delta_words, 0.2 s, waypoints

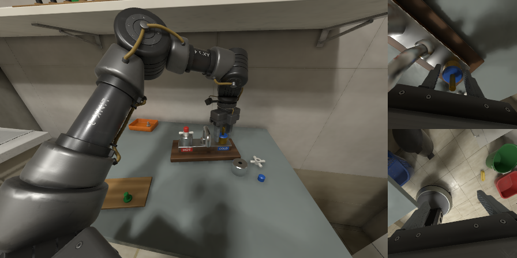R 502 250 17, 0 100 0, 86 0 -51, 110. L 119 293 453, 0 100 0, 86 0 51, 52. Base. Head 31 29. Camera 368, 0 49 87, 100 0 0

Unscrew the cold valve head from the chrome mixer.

R right 0 L up 1 close 25 B500500500 E500500
